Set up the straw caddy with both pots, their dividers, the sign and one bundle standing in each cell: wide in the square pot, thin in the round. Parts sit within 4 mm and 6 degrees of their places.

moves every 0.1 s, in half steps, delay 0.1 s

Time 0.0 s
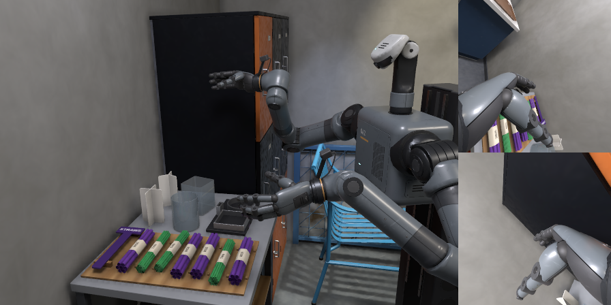C518 R485544599403511477476493597096t517487622i529606624m506607625r482607621e560612637 L510598480424501565562469572096t517513622i529394624m506393625r482393621e627635429

hold
R503506497502502501500
R508516492510504506500
R514530482517506510500
R522544472522508515500
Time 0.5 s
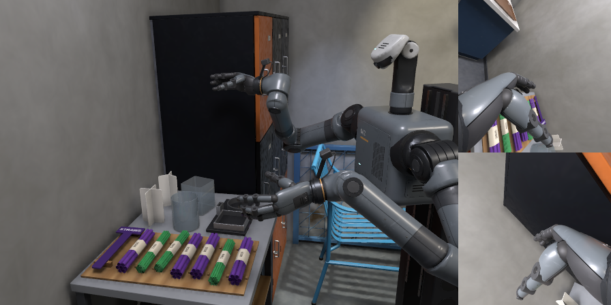C518 R486546598403509480478487597096t517487622i529606623m506607625r482607621e561613638 L509598480424501565562469572096t517513622i529394624m506393625r482393621e627635429

R532558463527506518500e543518528
R540568454532502519500e552516534
R540582456533500516500e557514535
R536594466534500512500e561510536
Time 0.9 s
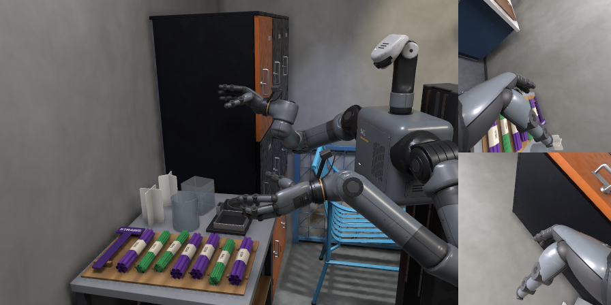C518 R493559590401500484485465592096t517487622i529606623m506607625r482607621e570616643 L509598480424501565562469572096t517513622i529394624m506393625r482393621e627635429

R534600472535498507500e563504537
R535602476534496504500e561496536
R540602479533494500500e559490534
R543598483532492498500e556482533
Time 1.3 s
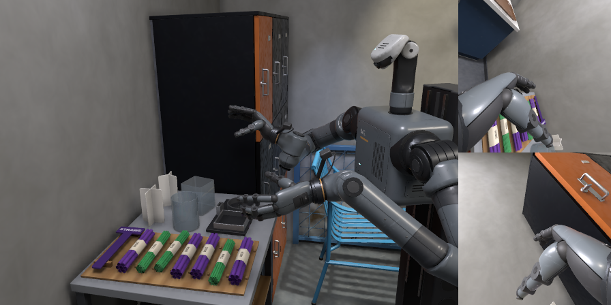C518 R501581584401499483487442581096t517487622i529606623m506607625r482607621e582617651 L509598480424501565562469572096t517513622i529394624m506393625r482393621e627635429

R546598488532492496500e554476531
R550596493531492494500e551472528
R553594497530492490500e548470527
R556592502530492488500e544462526
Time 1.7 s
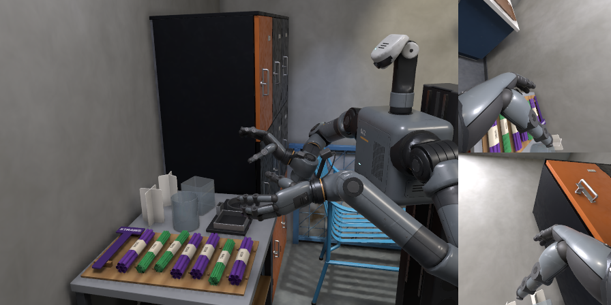C518 R511601582403507479480426564096t517487622i529606623m506607625r482607621e594613657 L510598480424501565562469572096t517513622i529394624m506393625r482393621e627635429

R560590509531492486500
R562586515531492484500
R563584519533494483500
R564580525532494481500
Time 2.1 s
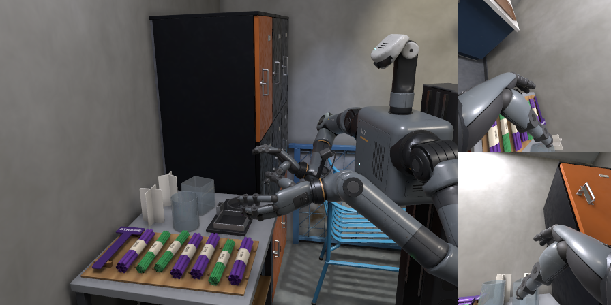C518 R524621584405523477469416545096t517487622i529606623m506607625r482607621e603604662 L510598480424501565562469572096t517513622i529394624m506393625r482393621e627635429

R563574529532496479500
R564568531532496479500
R564562533532496479500
R565556535532496479500
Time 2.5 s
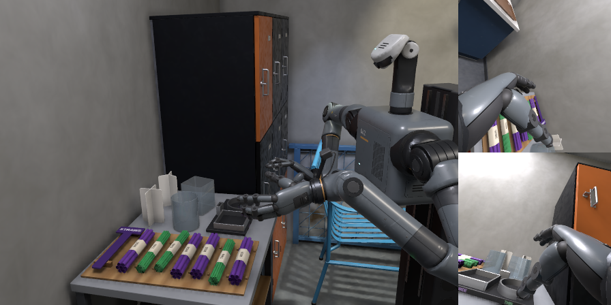C518 R538637590411541481455413523096t517487622i529606623m506607625r482607621e609593665 L510598480424501565562469572096t517513622i529394624m506393625r482393621e627635429

R563550535530496480500
R561544534528494480500
R551534528525494483500
R539526521519496487500
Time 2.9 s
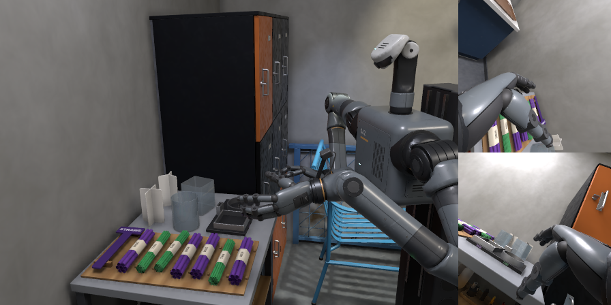C518 R552648598418557489443418502096t517487622i529606623m506607625r482607621e611581665 L510598480424501565562469572096t517513622i529394624m506393625r482393621e627635429

R524516512512498491500
R510506506
hold
hold
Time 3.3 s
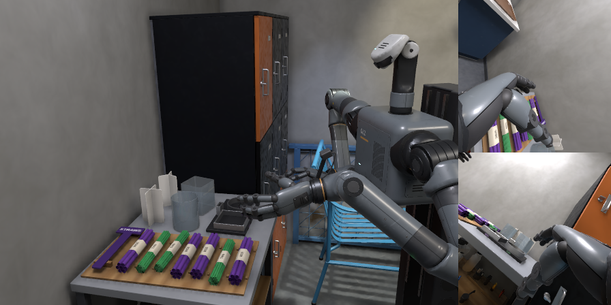C518 R556651600422562492439421496096t517487622i529606623m506607625r482607621e611577665 L510598480424501565562469572096t517513622i529394624m506393625r482393621e627635429

hold
B502500495
B506500483
B511500466
L497502503 B516499450
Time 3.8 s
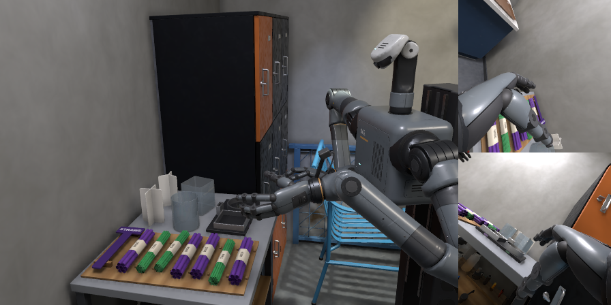C518 R556651601421561493439421497096t517487622i529606623m506607625r482607621e612577665 L508597482425501566563469571096t517513622i529394623m506393625r482393621e625635430

R499502502 B520499438
R501500502 L497500505 B522499432
B523498430
B523498430
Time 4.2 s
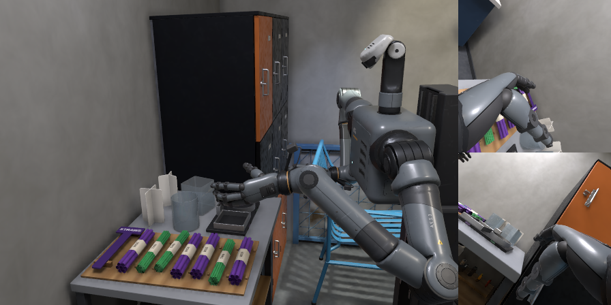C518 R560651614422562506439421507096t517487622i529606623m506607625r482607621e625576667 L492598504437501578574469560096t517513622i529394623m506393625r482393621e598635433

B521499437
B518499449
B514499461
B508500475
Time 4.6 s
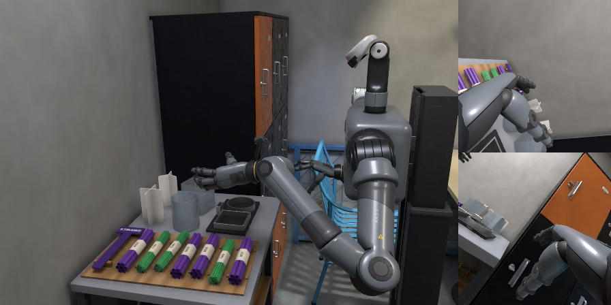C518 R566651627424562521441421519096t517487622i529606623m506607625r482607621e641576667 L479598532453501588584469545096t517513622i529394623m506393625r482393621e570635442

L501498496
R501500498 L502498493
hold
hold
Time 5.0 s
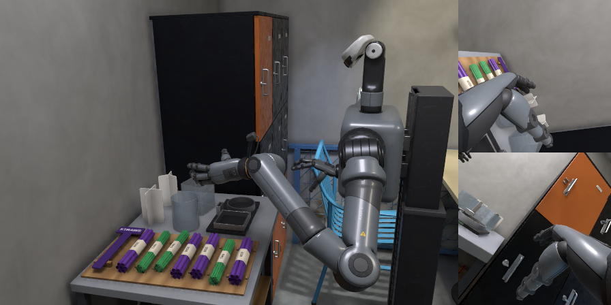C518 R569651629425562525442421521096t517487622i529606623m506607625r482607621e644577666 L477598538457501590586469541096t517513622i529394623m506393625r482393621e564635444

hold
R498500501
hold
hold
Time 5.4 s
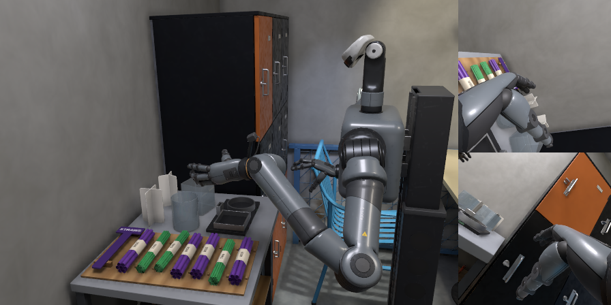C518 R568651629425562524442421521096t517487622i529606623m506607625r482607621e644577666 L477598538457501590586469541096t517513622i529394623m506393625r482393621e564635444

hold
hold
Lt500502499i500497499m500499500
Lt500508496i501490495m500494497r500497499
Lt500517491i502483490m500487492r499492495
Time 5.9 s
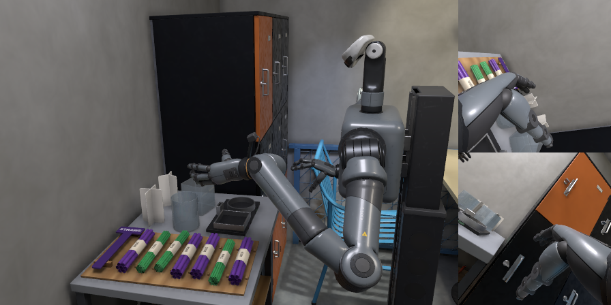C518 R568651629425562524442421521096t517487622i529606623m506607625r482607621e644577666 L477598538457501590586469541096t517513622i529393623m506393625r482393621e564635444

Lt500520488i502479485m500480486r498482488
Lt500516489i502484487m500485489r498480486
Li501491491m500491493r499486489
Lt500504496i501496495m500494495r499493494
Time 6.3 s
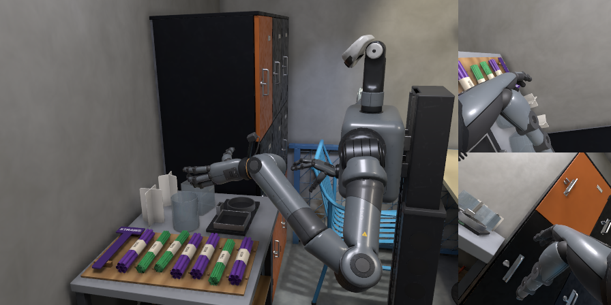C518 R568651629425562524442421521096t517487622i529606623m506607625r482607621e644577666 L477598538457501590586469541096t517534610i531373610m506374612r480374609e564635444

Lt500502497r500497497
Lr500498498
hold
L502498501502502499500
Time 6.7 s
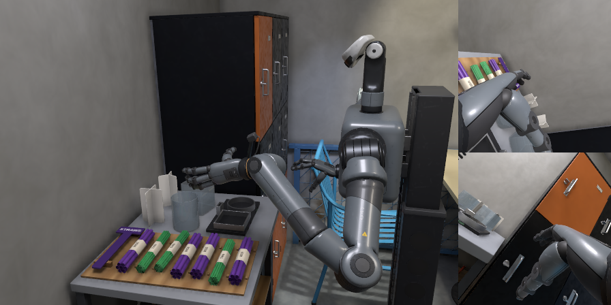C518 R568651629425562524442421521096t517487622i529606623m506607625r482607621e644577666 L477598538457501590586469541096t517537606i532370607m506369608r480370604e564635444

L506494507510504497500e498496501
L510490514517506494500e495494497
L513486519524508490500e492492494
L517480525531512486500e490490492
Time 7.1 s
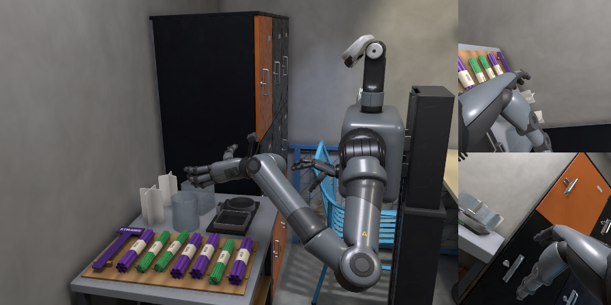C518 R568651629425562524442421521096t517487622i529606623m506607625r482607621e644577666 L478596540460494592586463535096t517536606i532370606m506369608r479369604e564635444

L522476527539514482500e490488492
L527472530545518476500e489484490
L531466531552520470500e488482487
L532464529557522464500e486478485
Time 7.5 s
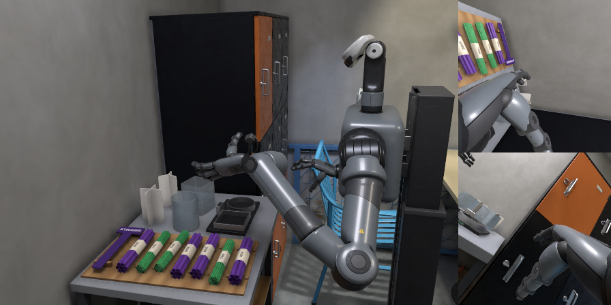C518 R568651629425562524442421521096t517487622i529606623m506607625r482607621e644577666 L484589546468472590581442511096t517536606i532370606m506369608r479369604e561632442

L532462527561524457500e484476486
L531460523565526448500e484474486
L528460520569528441500e483470484
L522460513570528434500e483468484
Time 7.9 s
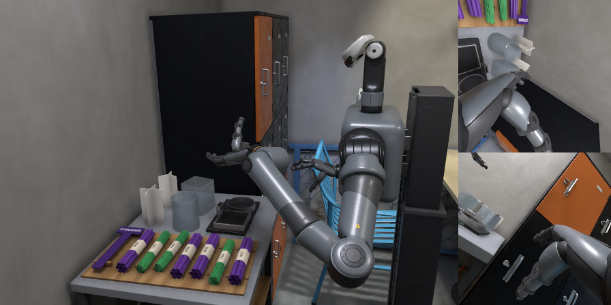C518 R568651629425562524442421521096t517487622i529606623m506607625r482607621e644577666 L491580551468443576554424465096t517536606i532370606m506369608r479369604e558628440

L517462510571528425500e481466484
L512464505572530419500e481464484
L505466503573530415500e481462484
L498468499573530408500e481460484
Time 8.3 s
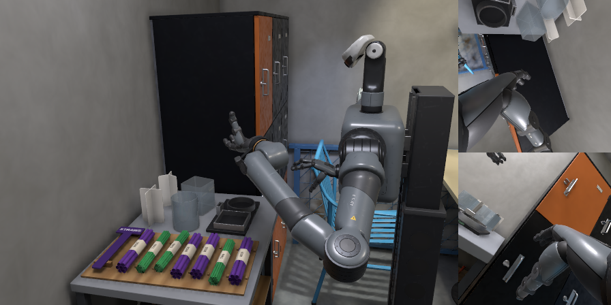C518 R568651629425562524442421521096t517487622i529606623m506607625r482607621e644577666 L493572552445433550500440420096t517536606i532370606m506369608r479369604e554621437

L491474496573530407500e484460488
L481480492572528405500e484460488
L475482490570526405500e485462491
L470482489571524407500e485462491
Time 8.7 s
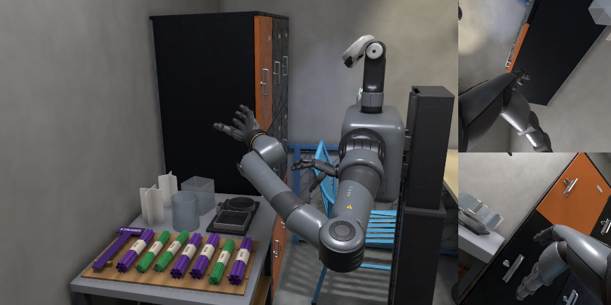C518 R568651629425562524442421521096t517487622i529606623m506607625r482607621e644577666 L489567550415461535460505409096t517536606i532370606m506369608r479369604e551612433

L463488485571520407500e487460491
L458494482570516411500e490464492
L455496479571512417500e490464494
L452498473570508422500e492462494
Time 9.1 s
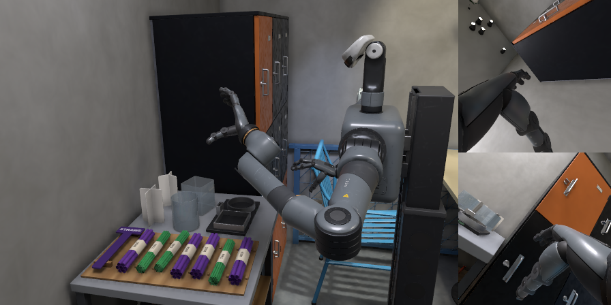C518 R568651629425562524442421521096t517487622i529606623m506607625r482607621e644577666 L481566547408504539475572436096t517536606i532370606m506369608r479369604e548604432

L451500469570506428500e495466495
L450504468567502433500e495464495
L450506466563496440500e495466495
L451510463557492448500e494468500
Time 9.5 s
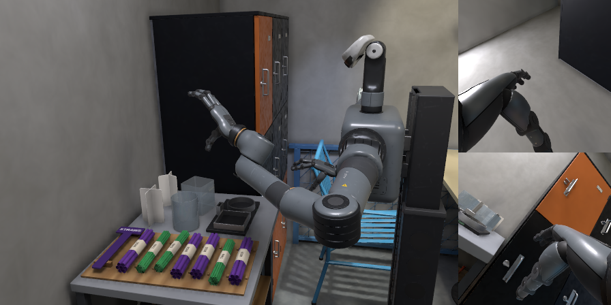C518 R568651629425562524442421521096t517487622i529606623m506607625r482607621e644577666 L470567541419527551520596481096t517536606i532370606m506369608r479369604e547596430

L457510464553492457500e498472499
L462510465548490463500e498474499
L466508465542488470500e498476499
L471510468535490476500e496480501
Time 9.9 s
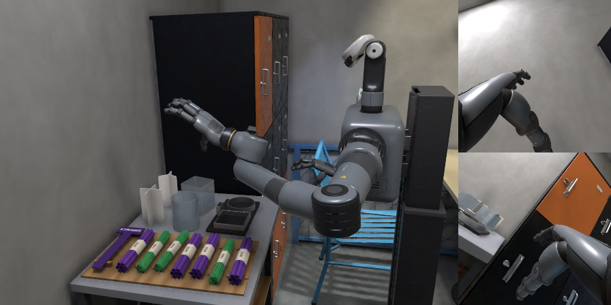C518 R568651629425562524442421521096t517487622i529606623m506607625r482607621e644577666 L461569533425531558549585519096t517536606i532370606m506369608r479369604e546590430

L476508473530490480500e498488501
L484506479523492484500e498488501
L490506486514494490500e498492501
L494504491507496496500e500494500
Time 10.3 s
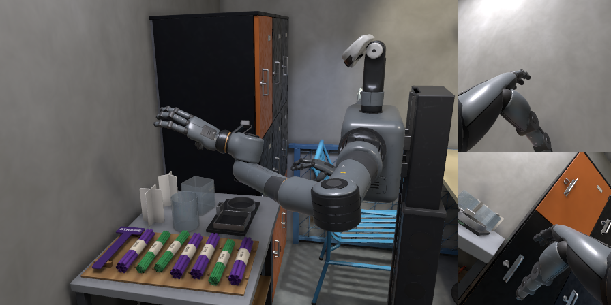C518 R568651629425562524442421521096t517487622i529606623m506607625r482607621e644577666 L457571528425529560559571539096t517536606i532370606m506369608r479369604e546587430

hold
hold
hold
L501502502499500498500t500499501i500501501m500501501r500501501
L498516517498500492500t500495505i499507506m500507506r501506505
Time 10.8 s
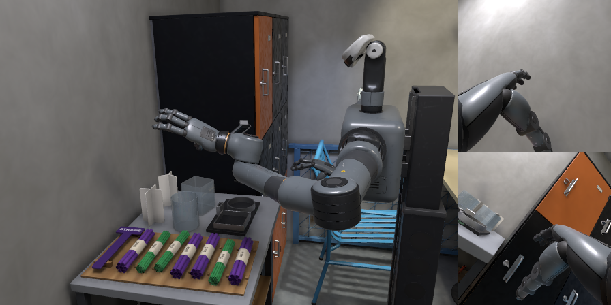C518 R568651629425562524442421521096t517487622i529606623m506607625r482607621e644577666 L456571527425528559559570541096t517536606i532370606m506369608r479369604e546586430

L498534532496502485500t500491509i499512510m500512510r501512510
L497550542495502474500t500489509i498513510m500513510r501512510
L495560543493500467500t500489506i498513509m500513509r501512509
L495564545492500463500t500490504i499507504m500506503r501505504e454516531
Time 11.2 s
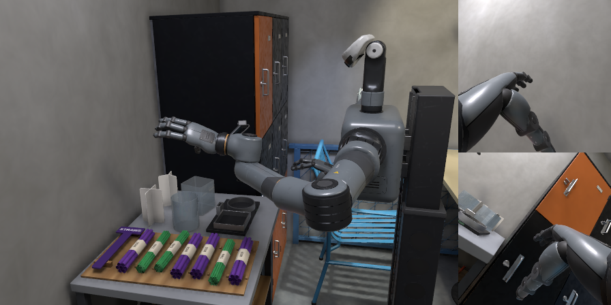C518 R568651629425562525442421521096t517487622i529606623m506607625r482607621e644577666 L455578533429538559567563539096t517528615i531380615m506379617r481379612e541588433

L495566545492502463500i499506503m500506503r501506503
L493566545492502463500r500504502
L493568545492502461500t500498501
L493570545492502461500t500505498i500503502
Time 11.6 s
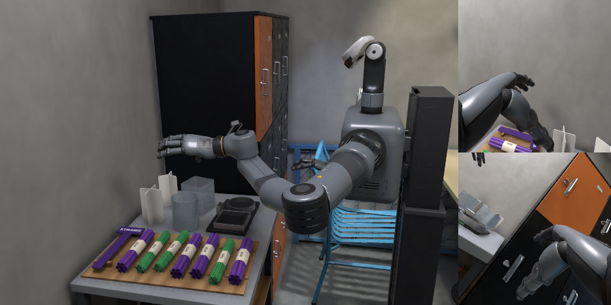C518 R568651629425562525442421521096t517487622i529606623m506607625r482607621e644577666 L455593543443559557582545536096t517517620i530389620m506388621r481387618e531594440

L495568543492502461500t500506497i500500501r500501501e460516546
L493568543492500461500t500499500e461514547
L493566543492500463500e462516551
L493568543492502463500e465520555
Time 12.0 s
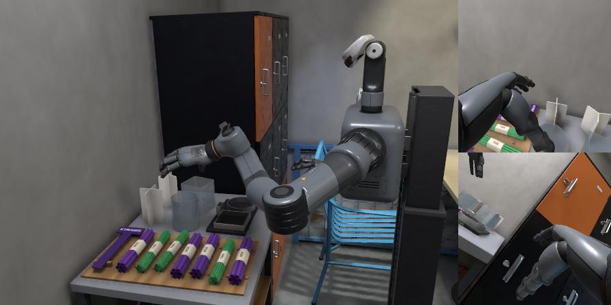C518 R568651629425562525442421521096t517487622i529606623m506607625r482607621e644577666 L454609552463576554592521533096t517521618i530390622m506389622r482389619e522598450

L494568539493502465500e470516551
L495564530495500472500e480516540
L497554519495500483500e489516528
L499532511e495510514
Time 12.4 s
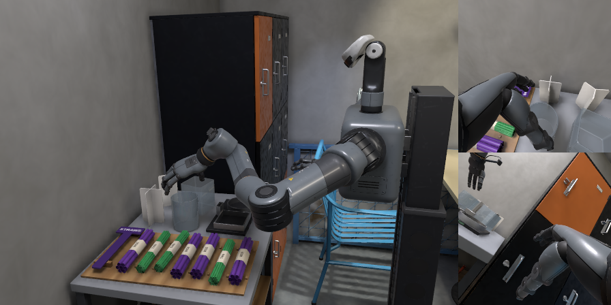C518 R568651629425562525442421521096t517487622i529606623m506607625r482607621e644577666 L453624560484585550595499532096t517517619i530390622m506389622r482389619e516602460

hold
hold
L499500498
hold
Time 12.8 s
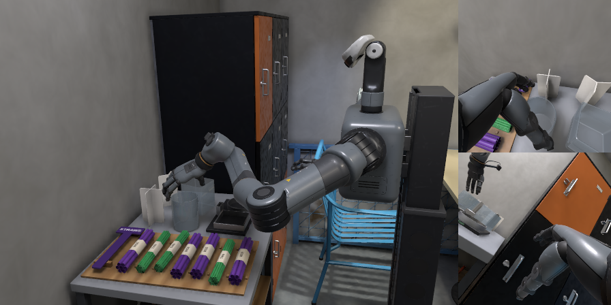C518 R568651629425562524442421521096t517487622i529606623m506607625r482607621e644577666 L453628562487586549595496532096t517517619i530390622m506389622r482389619e515603462

hold
hold
hold
L501518502
L501538504
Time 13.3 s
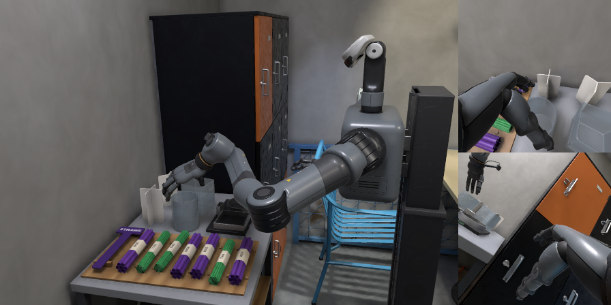C518 R568651629425562524442421521096t517487622i529606623m506607625r482607621e644577666 L453628562487586549595496532096t517517619i530390622m506389622r482389619e515603462

L499548504
L499546502
L500540500
L502530499
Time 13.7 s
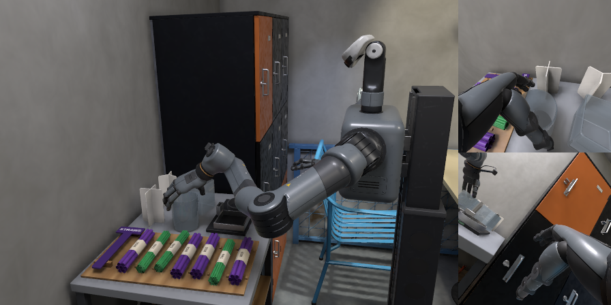C518 R568651629425562524442421521096t517487622i529606623m506607625r482607621e644577666 L453638562487586549595496532096t517517619i530390622m506389622r482389619e516608463

L500518500500498500500
L500506500
hold
hold
hold
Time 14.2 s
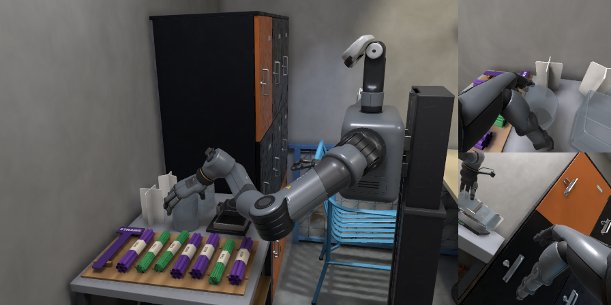C518 R568651629425562524442421521096t517487622i529606623m506607625r482607621e644577666 L453641562487586549595496532096t517517619i530390622m506389622r482389619e517610463

hold
L499500498
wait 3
Lt500496503i499507503m500504503r501506502
hold
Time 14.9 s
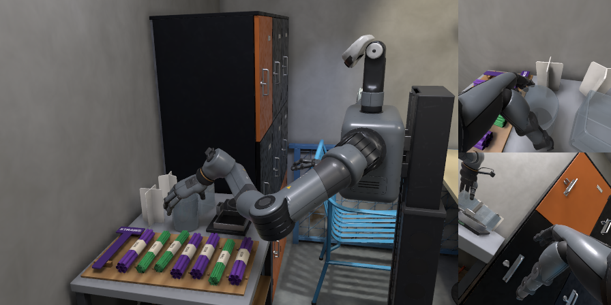C518 R568651629425562524442421521096t517487622i529606623m506607625r482607621e644577666 L453641562487586549595496532096t517517620i530390622m506389622r482389619e517610463

Lt500495502m500505502
Lt500498501i500499500m500506500r500505500
L500500500t500513494m500505500r500505500
Lm500505500r500505500
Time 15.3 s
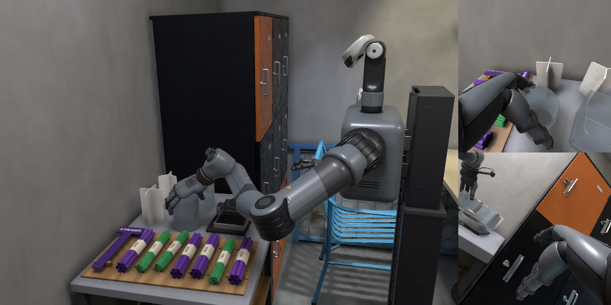C518 R568651629425562524442421521096t517487622i529606623m506607625r482607621e644577666 L453641562487586549595496532096t517516621i529393623m506396624r482397621e517610463

Lm500506500r500505500
Lt500505497r500505500
Li500499500m500505500r500505500
Lm500505500r500505500
Lm500505500r500505500
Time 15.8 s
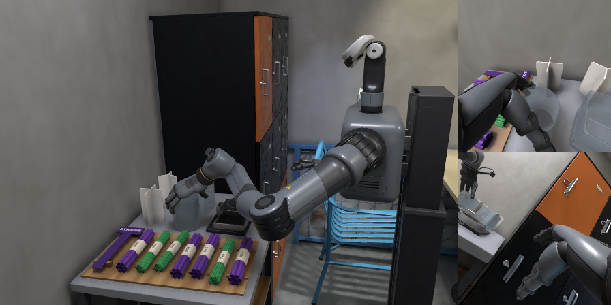C518 R568651629425562524442421521096t517487622i529606623m506607625r482607621e644577666 L453641562487586549594496532096t517528615i529394623m506402624r483404621e517610463

Lm500505500r500505500
Lm500505500r500505500
Lm500505500r500505500
Lm500505500r500505500
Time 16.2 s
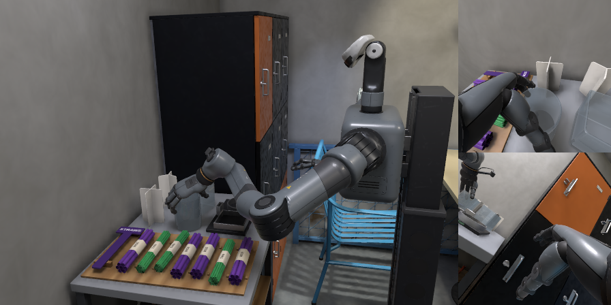C518 R568651629425562524442421521096t517487622i529606623m506607625r482607621e644577666 L453641562487586549594496532096t517529614i529393623m506408624r484410621e517610463

Lm500505500r500505500
Lt500497501i500502501m500501500r499494500
Lt500490505i500507502m500502500
Lt499483508i499511503m500504500
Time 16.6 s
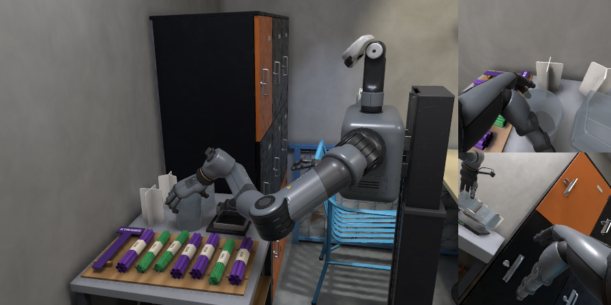C518 R568651629425562524442421521096t517487622i529606623m506607625r482607621e644577666 L453641562487586549594496532096t517530614i529393623m506411625r484414621e517610463

Lt499483508i499510503m500507500
L500486500500502500500i500508502m500510499r500501500
L504460499m500512498e493476496
L523440500498508501500t500483503i499511500m500520497r501506500
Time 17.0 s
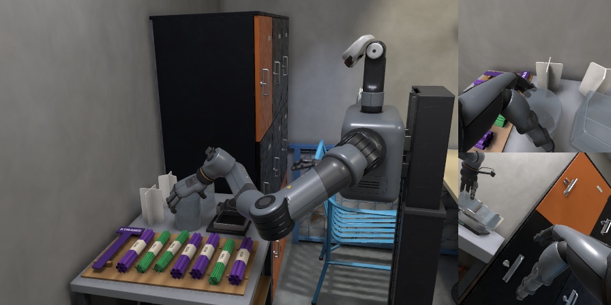C518 R568651629425562524442421521096t517487622i529606623m506607625r482607621e644577666 L453640562487586549595496532096t517519619i528404626m506409625r483407621e517609463

L557434504496520499500t500483504r501508500
L585444511495528497500m500519498
L598456520495530497500i500506500
L602468533495532495500e497482495
